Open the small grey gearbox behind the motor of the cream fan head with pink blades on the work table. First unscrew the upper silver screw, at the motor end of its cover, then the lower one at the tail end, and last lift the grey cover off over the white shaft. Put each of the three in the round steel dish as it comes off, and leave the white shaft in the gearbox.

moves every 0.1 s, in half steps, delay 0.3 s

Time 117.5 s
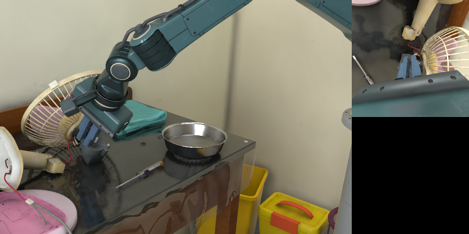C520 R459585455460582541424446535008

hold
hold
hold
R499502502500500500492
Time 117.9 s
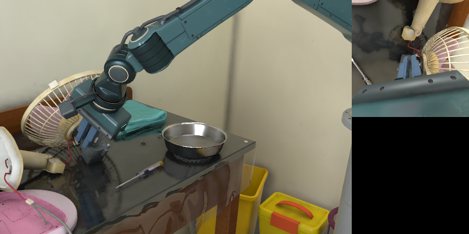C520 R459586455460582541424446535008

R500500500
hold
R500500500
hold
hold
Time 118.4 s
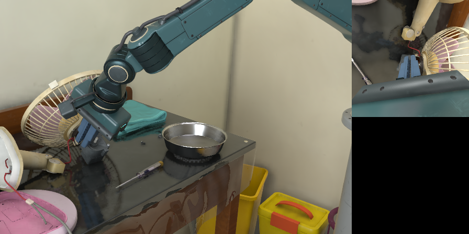C520 R459586455460582541424446535005

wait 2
R500500500500500500509
R500500500499504502500
R499498502487528514500
R498498504474554527509
R497496505468568534509
R497496505469564532509
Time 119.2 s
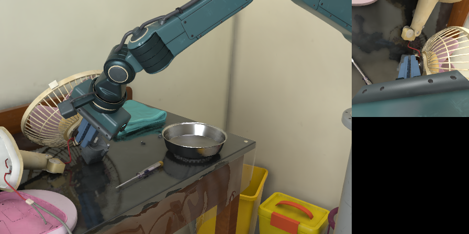C520 R459586455460582542429444542006

R498498504481542522509
R501498503491516509509
R502500501499502502500
hold
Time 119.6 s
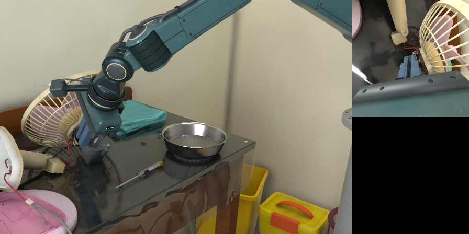C520 R458585456461582541466445576006

R500500500500500500490
hold
R500500500504494497500
R501502498518468482500
R502502496531438468500
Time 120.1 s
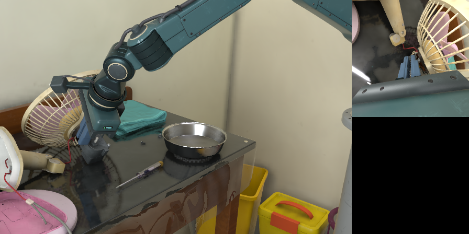C520 R458585456460582541467446577006

R504504495537420460500
R504504497537422460500
R504502497526448475500
hold
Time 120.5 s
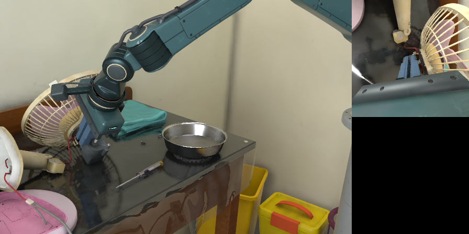C520 R459586456461582541439443555005

R500500500501496498500
hold
hold
R500500500500500500509
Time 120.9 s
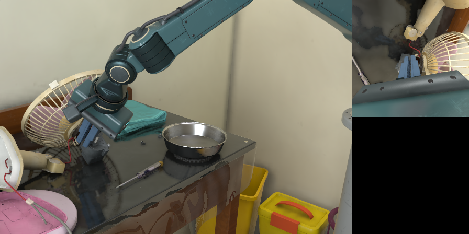C520 R459586456460582541418448524005

R500500500498506504500
R497498501485534517500
R496496503469564532509
R497496505460580541509
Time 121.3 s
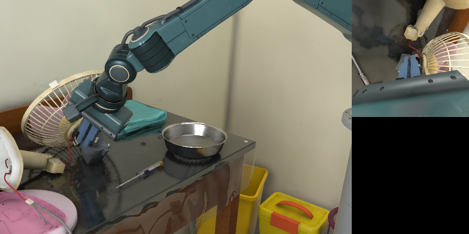C520 R459586456460582542420447528006

R497496505463578540509
R498498504477550524500
R499500502491520509509
hold
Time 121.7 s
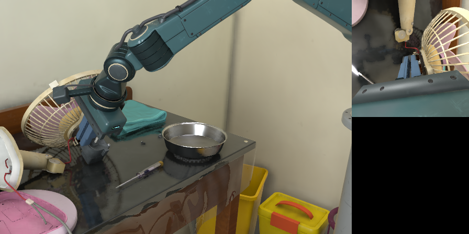C520 R459585456460582541458444571006

hold
R499500502500500500490
R500500500504496497500
R501502498516468485500
R502502496530438470500
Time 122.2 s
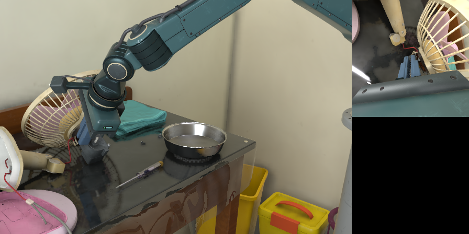C520 R458585456461582541466445577006

R504504495537424460500
R504504495536426462500
R502502496523450476500
hold
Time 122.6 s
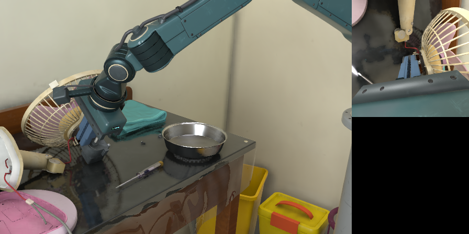C520 R459586456461582542429444542005

R500500500501496498500
hold
R500500500500500500509
hold
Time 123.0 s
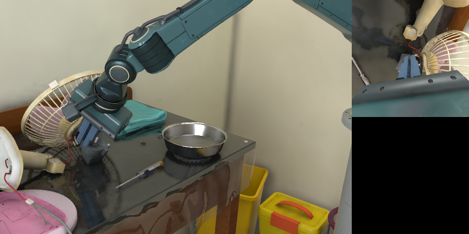C520 R459586456460582542419447527005

R498500499496506503500
R497498501483532516500
R496498503470560530500
R497496505464578538509
R497496505466574537509
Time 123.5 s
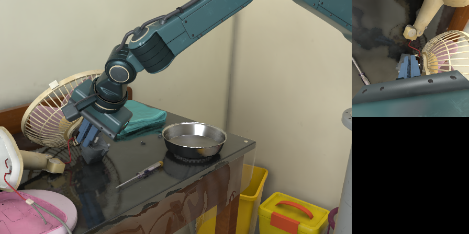C520 R459586456461582541421447531005

R498498504477548524509
R499498502490520511509
hold
hold
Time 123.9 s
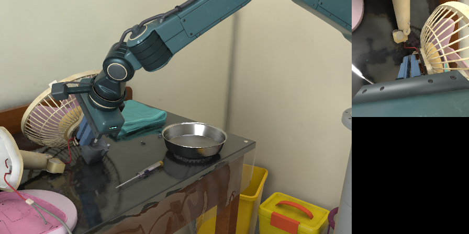C520 R459585456461582541463445574006

R500500500500500500490
R500500500504494497500
R501502498516470485500
R502502496527442471500
R504502497534428463500
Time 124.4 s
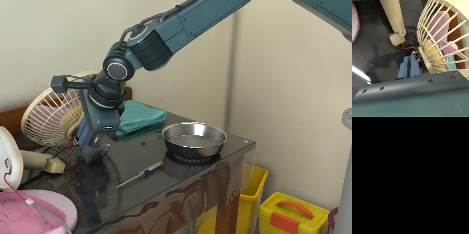C520 R458585456461582541467446577006

R504502497533430465500
R503502499522456477500
R501500498509482491500
R500500500
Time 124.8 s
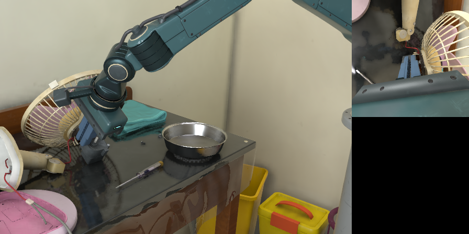C520 R459586456461582541426445539005

hold
R500500500500500500509
hold
R500500500498504504500
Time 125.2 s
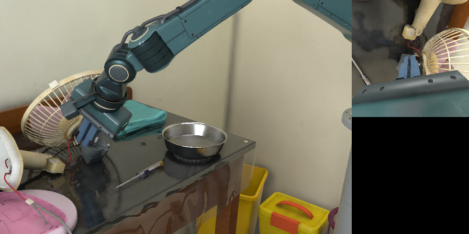C520 R459586456461582541421447531005

R497498501486530515500
R496498503473558529500
R496496503465572536509
R498498504467568535509
R498498504478544523509
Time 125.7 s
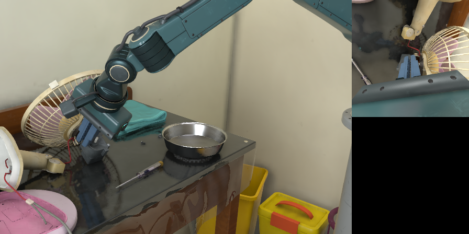C520 R459586456461582541436443551006

hold
hold
hold
R500500500500502500490
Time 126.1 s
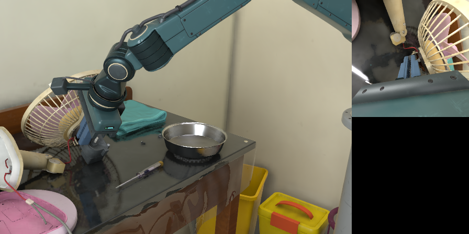C520 R458585456460582541466445577006

R500500500504496497500
R501502498516470485500
R502502496527442471500
R504502497535428464500
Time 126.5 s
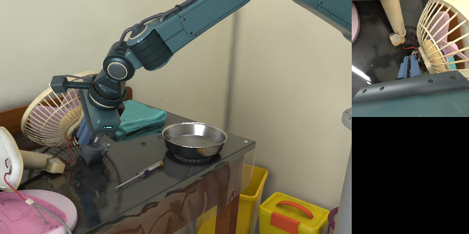C520 R458585456461582541465445576006

R504504497535428464500
R501502498522454477500
hold
R500500500501496498500
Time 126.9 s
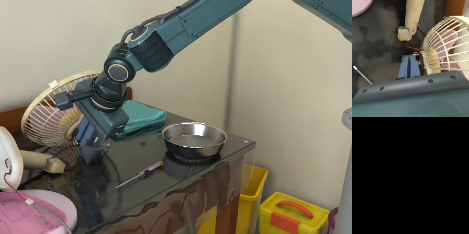C520 R459586456460582542426445538005

hold
hold
R500500500500500500509
R498500499499506502500
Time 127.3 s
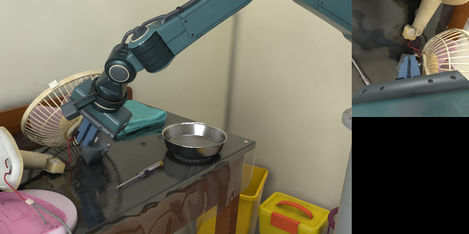C520 R459586456460582541421447529005

R497498501486530515500
R496498503472558531509
R497498505465572536509
R497498505466572534509
R498498504478546523509
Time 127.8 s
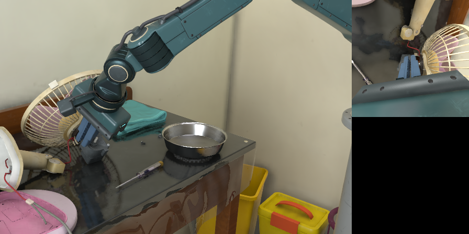C520 R459586456460582541435443550006

hold
hold
hold
R500500500500500500490
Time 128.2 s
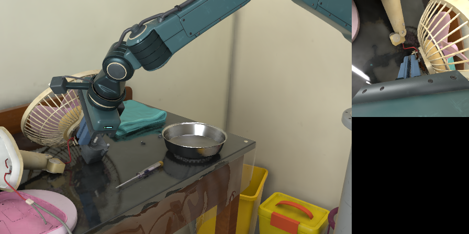C520 R458585457461582541466445577006

R500500500503496499500
R501500498513472486500
R502502496527444471500
R502502496535430464500
R504502497532432466500
R503502499519456478500
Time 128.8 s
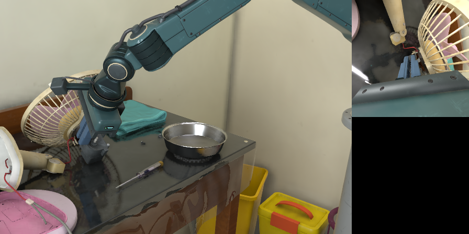C520 R458585456461582541453443568006

hold
R500500500503498499500
hold
hold
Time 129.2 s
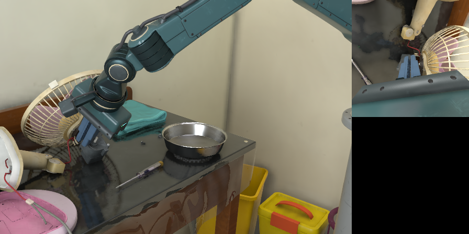C520 R459586456461582541422446533005

hold
R500500500500500500509
R500500500496504503500
R497500501486530515500
R496498503474556527500
R496498503467570535509
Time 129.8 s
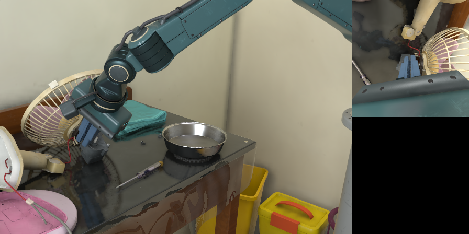C520 R459586456460582541423446533005

R496496503467568535509
R498498504478542523509
R499498502491516509509
hold
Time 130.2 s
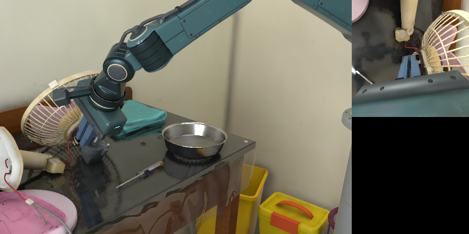C520 R458585456461582542454443568006

R500500500
R500500500500500500490
hold
R500500500504496497500
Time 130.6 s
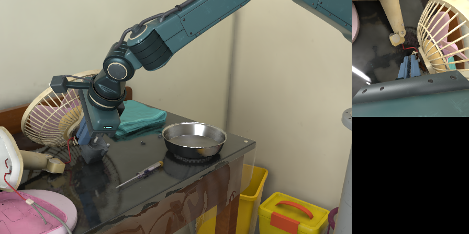C520 R458585457460582541467445577006

R501502498517468484500
R502502496528440469500
R504504495537424460500
R504504497536426462500
R504502497523452476500
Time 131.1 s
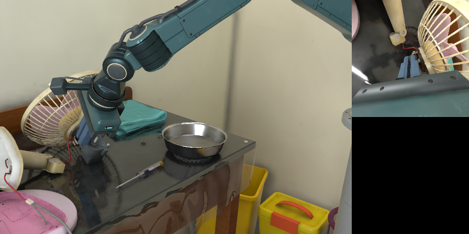C520 R458585456460582541446443561005

hold
R500500500501496498500
hold
R500500500500500500509
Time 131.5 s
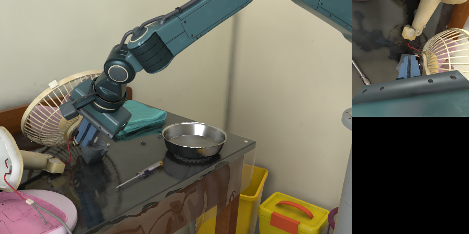C520 R459586456461582542420447527005

hold
R500500500498506504500
R497498501485532517500
R496498503470560530500
R496496505464574538509
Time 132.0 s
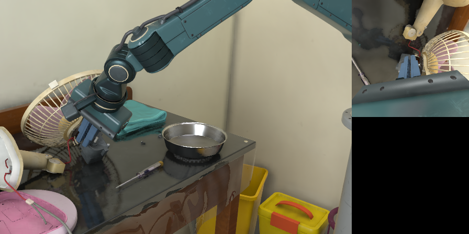C520 R459586456461582541420447528005

R497496505465572536509
R498498504477548524509
R499498502491518509509
hold
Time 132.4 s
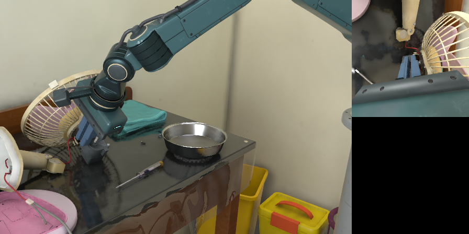C520 R458585456461582541458444571006

hold
R500500500500500500490
R500500500504496497500
R501502498517470484500
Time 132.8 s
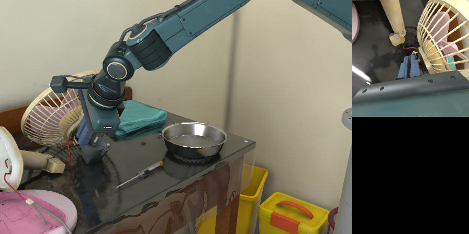C520 R458585457460582541466446577006

R504502497530440470500
R504502497535424464500
R504502497534428463500
R502502496523454476500
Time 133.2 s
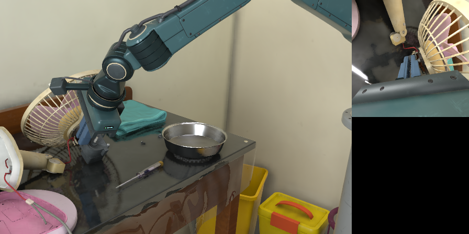C520 R458585456461582542452443566005

R501500498509482491500
hold
hold
R500500500500500500509
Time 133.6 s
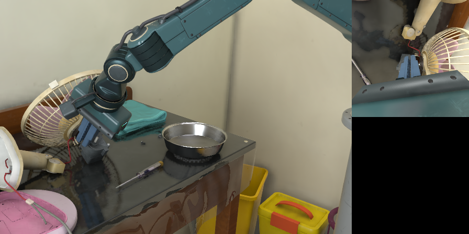C520 R459586456461582542420447529005

R498500499498506504500
R497498501486532515500
R496498503472560531509
R497496505464574538509
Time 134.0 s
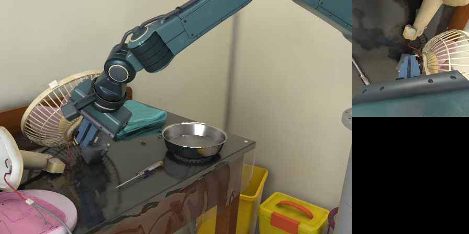C520 R459586456461582541420447528005

R497496505465572536509
R498498504478546523509
R499500502493518510500
hold
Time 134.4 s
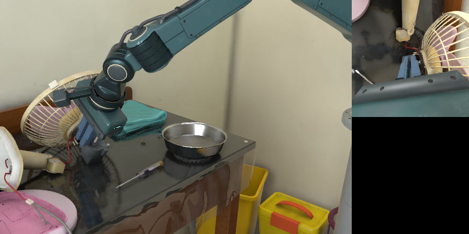C520 R458585456461582541452443567006

R502500501500500500500
hold
hold
R500500500500500500490
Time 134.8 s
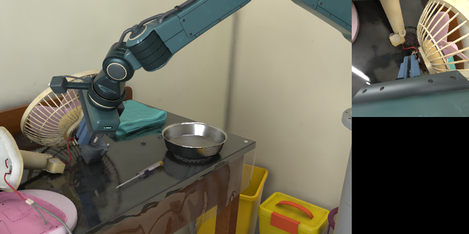C520 R458585457460582542466445576006

R500500500504496497500
R501502498515468483500
R502502496528440469500
R503504495536424462500
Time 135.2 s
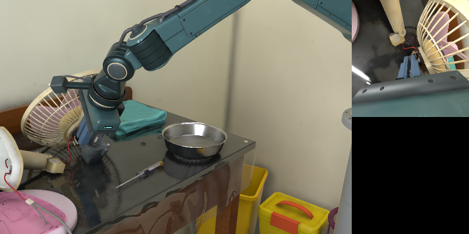C520 R458585457461582542463444574006

R504504495535426464500
R502502496522452477500
hold
hold
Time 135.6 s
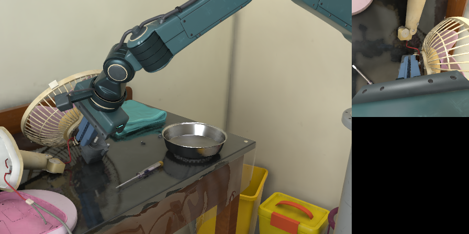C520 R459586456461582542425445536005

R500500500500500500500
R500500500500500500509
hold
R498500499497504501500
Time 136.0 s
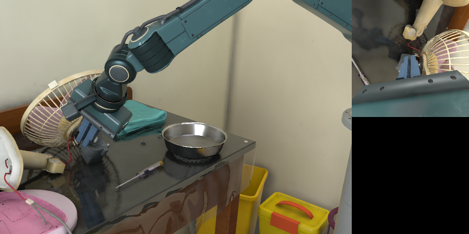C520 R459586456460582542420447527005

R497500501484530515500
R496498503472560531509
R496496505464576538509
R498496504465574536509
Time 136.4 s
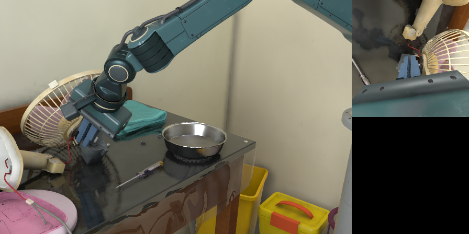C520 R459586456461582541424446536006

R498498504477548524509
hold
R499500502499504502500
hold
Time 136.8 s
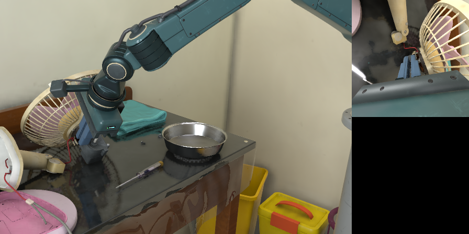C520 R458585456461582541465445576006

hold
R502500501500500500490
R502500501504494497500
R501502498515468483500
R502502496528440469500
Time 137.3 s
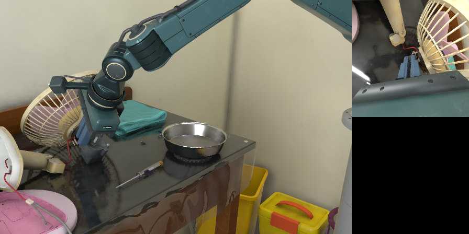C520 R458585457461582541466445577006

R503504495536424462500
R503504495535426464500
R502502496523452476500
R501500498509480491500
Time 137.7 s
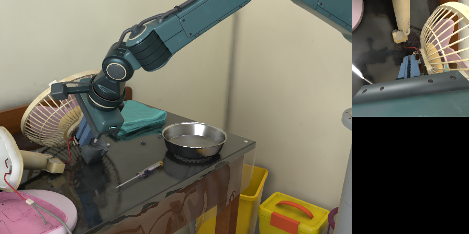C520 R459586456461582542433444549005

hold
hold
hold
R500500500500500500509
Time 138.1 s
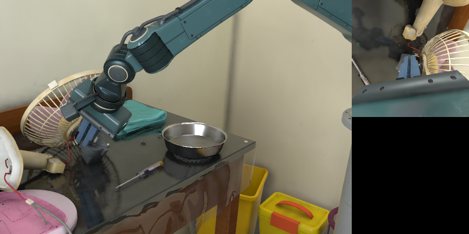C520 R459586456460582542419447527005

R500500500496506503500
R497498501484532515500
R496498503470560530500
R496496505464574538500
R497496505466572537509
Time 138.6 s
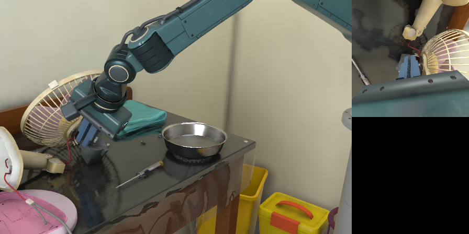C520 R459586456461582541425446537005

R498498504477548524509
R499500502491520509509
R501500503499504502500
hold
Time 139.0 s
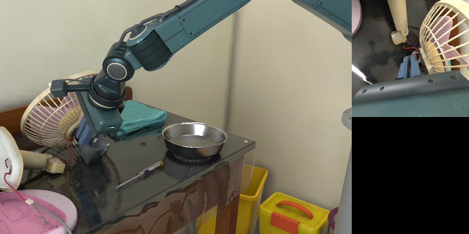C520 R458585456460582541466445576006

R500500500
hold
R500500500500500500490
hold
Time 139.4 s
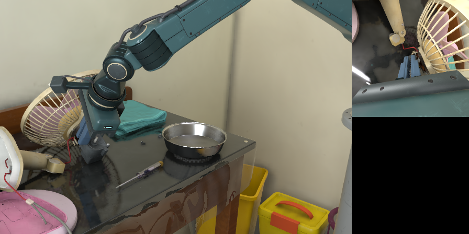C520 R458585457461582541466445577006

R500500500504494497500
R501502498515468483500
R502502496528440469500
R504504495536424462500
R504504497535428464500
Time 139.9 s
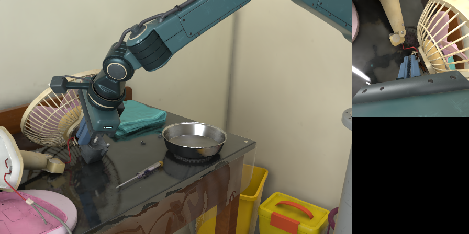C520 R458585457461582541457444571005

R504502497523452476500
hold
hold
hold
